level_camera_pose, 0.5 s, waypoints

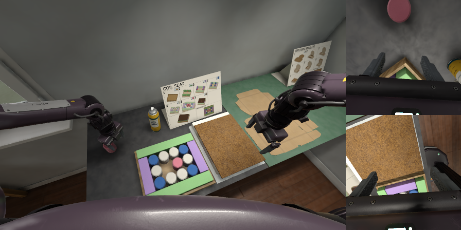R 349 514 255, 0 100 0, 13 0 -99, 110. L -293 662 307, 0 100 0, 42 0 91, 74. Base. Head 0 54. Camera 816, 0 81 59, 100 0 0
R587628314500600500513500401110 L427666327500600500542500591074 B500500500 E500500

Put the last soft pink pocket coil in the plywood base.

L405675333500600500542500591074
